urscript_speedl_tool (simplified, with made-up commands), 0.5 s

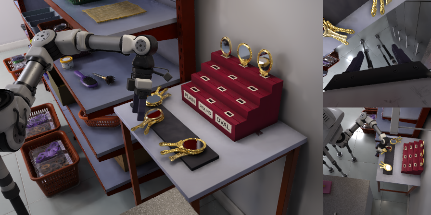R -125 584 870, -20 92 -33, 27 -27 -92, 81. Base. Camera 738, -4 55 84, 100 8 0

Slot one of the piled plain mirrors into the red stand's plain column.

speedl(in_tool([0.098, -0.212, -0.020, -0.06, -0.13, -1.28]), a=5)
rq_move(67)
set_base([0.000, 0.000, 0.000])
